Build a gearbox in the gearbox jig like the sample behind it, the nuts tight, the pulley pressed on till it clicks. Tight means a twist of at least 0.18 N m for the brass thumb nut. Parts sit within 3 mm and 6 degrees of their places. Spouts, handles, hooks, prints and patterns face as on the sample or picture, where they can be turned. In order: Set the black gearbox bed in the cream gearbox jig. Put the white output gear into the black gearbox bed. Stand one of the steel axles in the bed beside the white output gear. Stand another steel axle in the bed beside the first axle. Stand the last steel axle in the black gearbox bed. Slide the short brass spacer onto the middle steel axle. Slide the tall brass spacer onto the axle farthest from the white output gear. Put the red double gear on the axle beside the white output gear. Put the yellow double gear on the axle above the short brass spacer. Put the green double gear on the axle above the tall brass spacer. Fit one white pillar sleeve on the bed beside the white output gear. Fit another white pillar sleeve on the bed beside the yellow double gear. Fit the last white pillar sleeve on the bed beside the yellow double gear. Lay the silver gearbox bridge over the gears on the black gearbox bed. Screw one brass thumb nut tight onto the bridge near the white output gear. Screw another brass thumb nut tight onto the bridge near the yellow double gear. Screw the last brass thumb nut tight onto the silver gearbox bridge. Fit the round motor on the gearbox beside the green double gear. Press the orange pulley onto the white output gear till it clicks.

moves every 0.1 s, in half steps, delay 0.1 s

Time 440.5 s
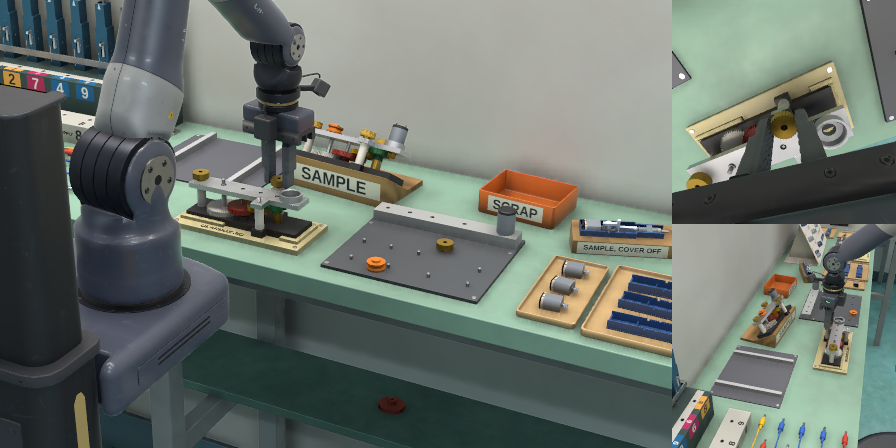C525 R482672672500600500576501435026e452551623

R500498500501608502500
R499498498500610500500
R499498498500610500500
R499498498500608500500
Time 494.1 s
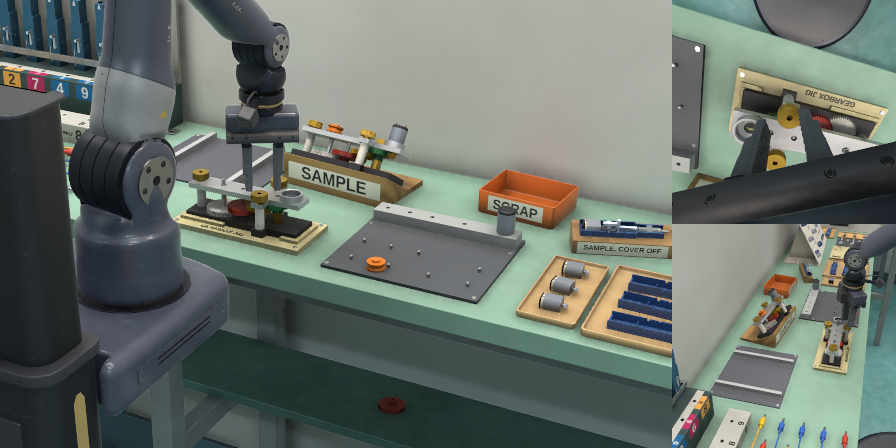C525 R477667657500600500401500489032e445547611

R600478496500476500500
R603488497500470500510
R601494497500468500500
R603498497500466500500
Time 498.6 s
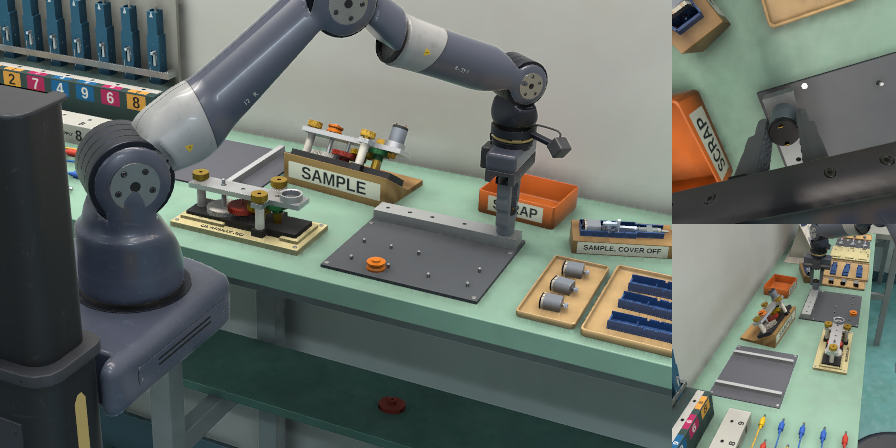C525 R573680656500600500456500410027e503584625

hold
hold
R498478499
R496452499
R485428500
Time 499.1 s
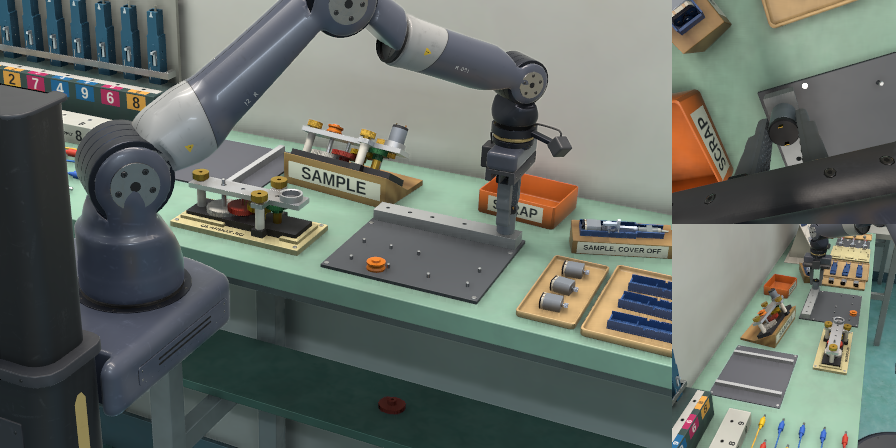C525 R573678656500600500456500410027e503583624

R469416500
R443422503
R421438505
R408458504
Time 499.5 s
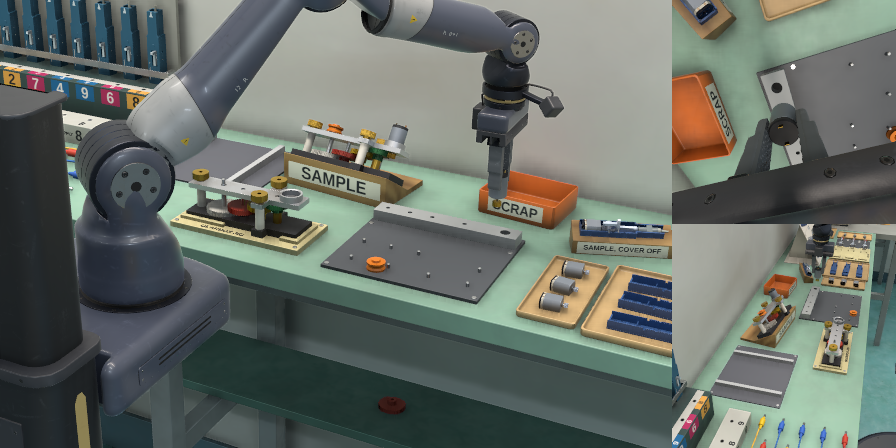C525 R566662656500600501456501410027e495573622

R404470503
R400478506
R398484507
R396490506
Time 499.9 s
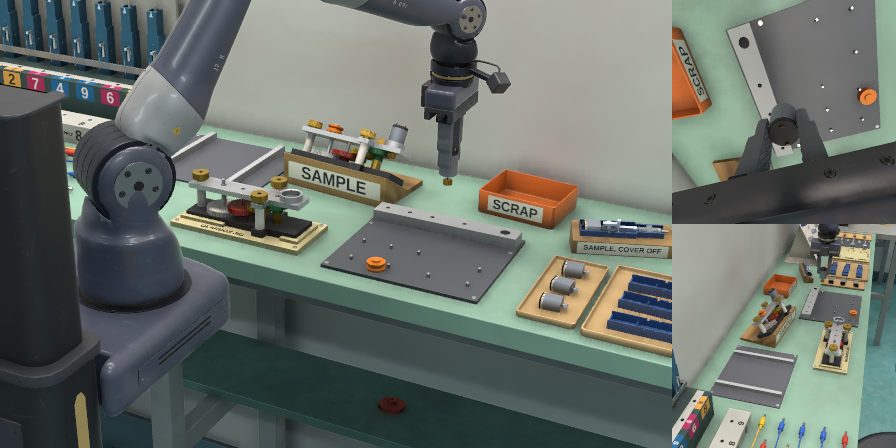C525 R546655657501600500456501410027e479560620

R398496505
R398500507
R400502506
R398504505
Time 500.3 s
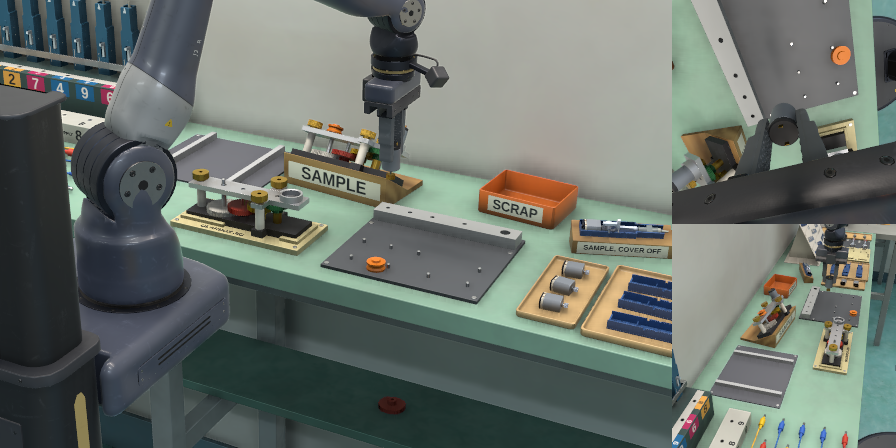C525 R524654658500600500456500410027e464552616

R400508504
R400514506
R404518505
R421518505
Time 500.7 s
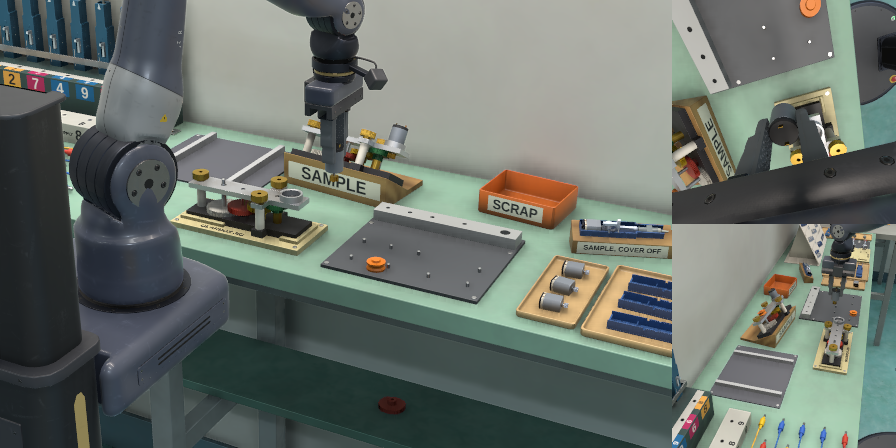C525 R501656660501600500456500410027e452548612

R439518504
R463516502
R484512500
R496508499
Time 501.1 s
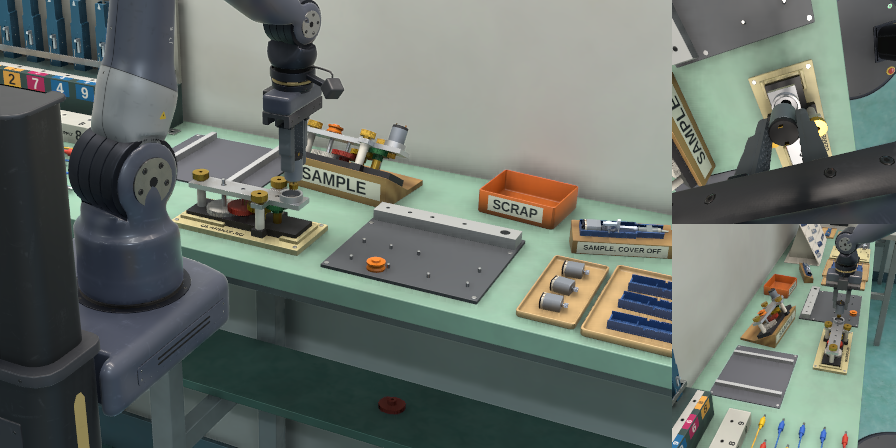C525 R488660660500600500456500410027e447547610

hold
hold
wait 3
R502500499
R504500499
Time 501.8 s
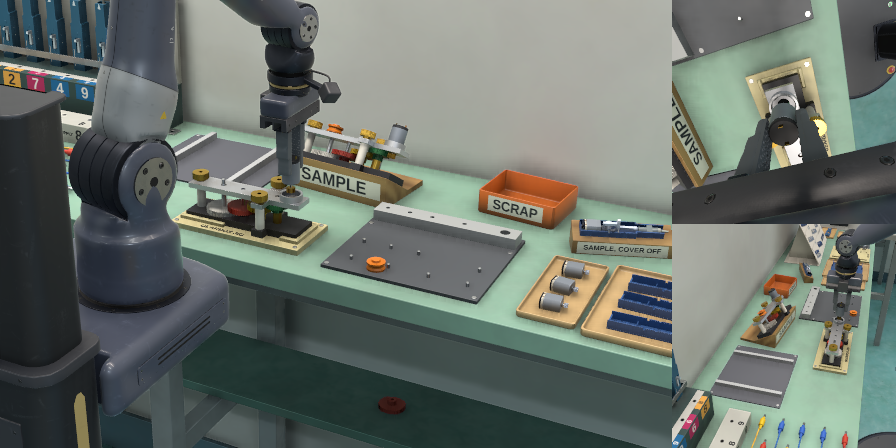C525 R487662660500600500456500410027e448547611

hold
hold
hold
R499502498
R498506499500498500500
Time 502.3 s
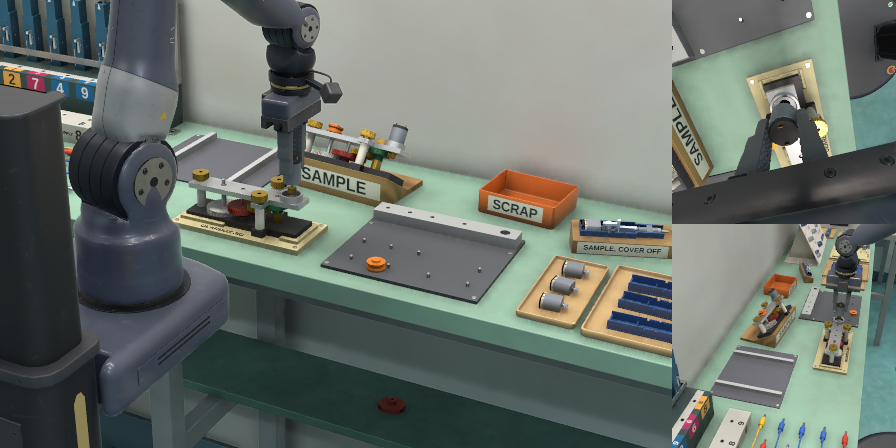C525 R488662660500600500456500410027e448547611

R498508501
R500508500
R500508500
R499508498
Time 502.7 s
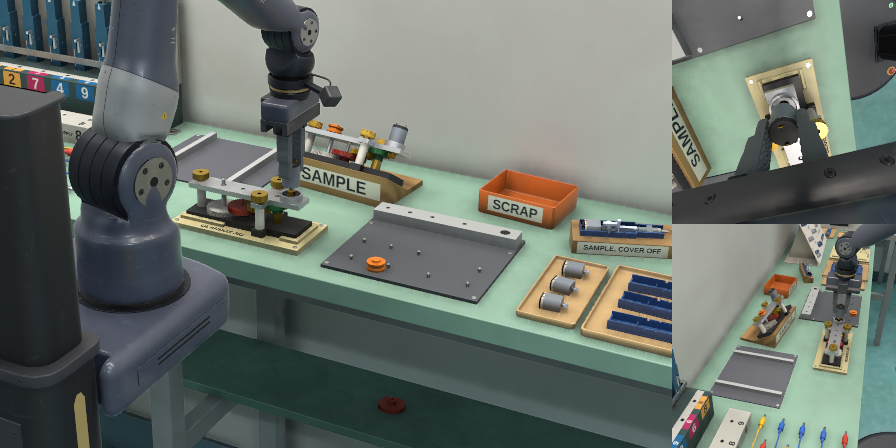C525 R487663660500600500457500410027e449547612

R499506498
R499508498
R500510500
R500510500
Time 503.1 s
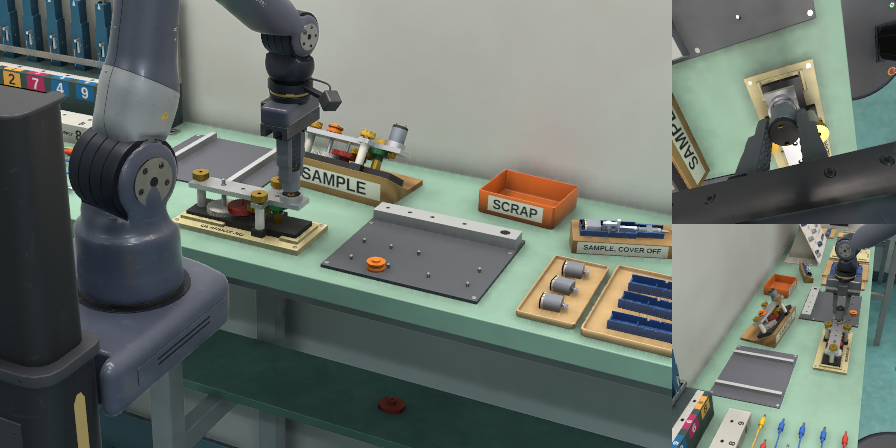C525 R487665660500600500457500410027e449548613

R499510498
R499510498
R502510499
R502510499
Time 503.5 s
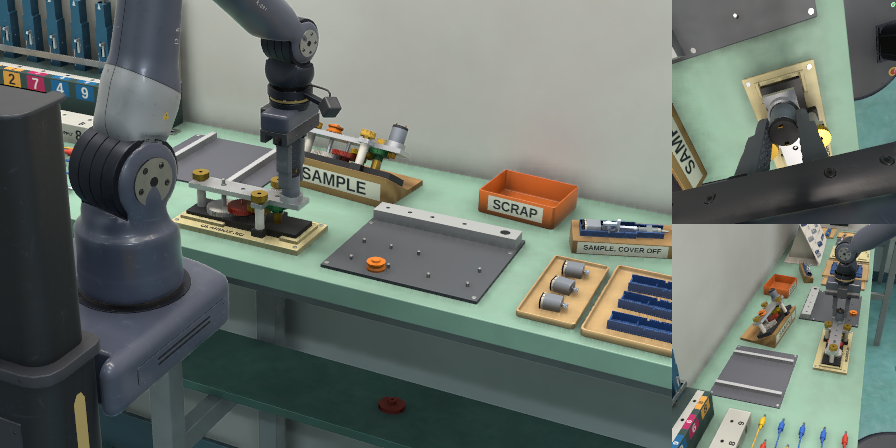C525 R487667660500600500457500410027e451548614

R499508498
hold
hold
R500502500500500500510
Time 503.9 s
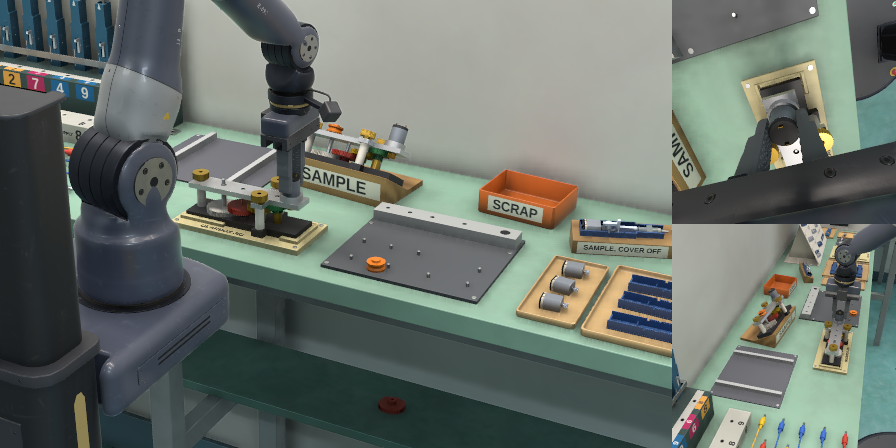C525 R487669660500600500457500410027e451549615

R500502500500500500509
hold
hold
hold
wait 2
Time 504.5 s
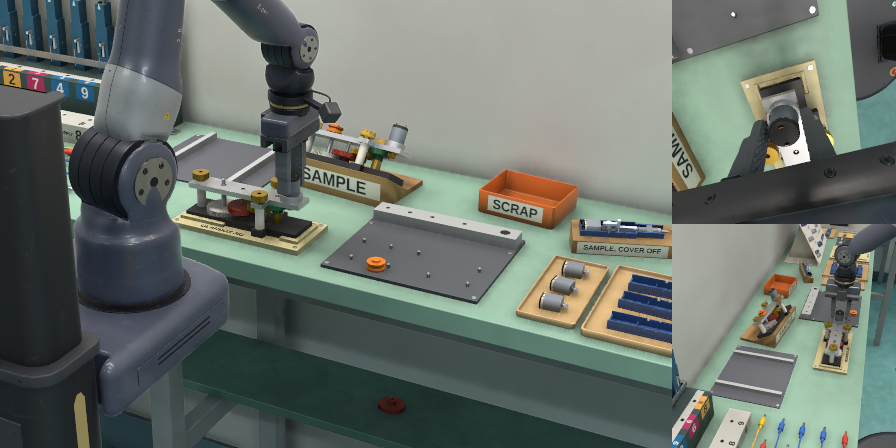C525 R487669660500600500457500410036e451549616

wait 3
R501476498
R503454495
R519452480
R540468464
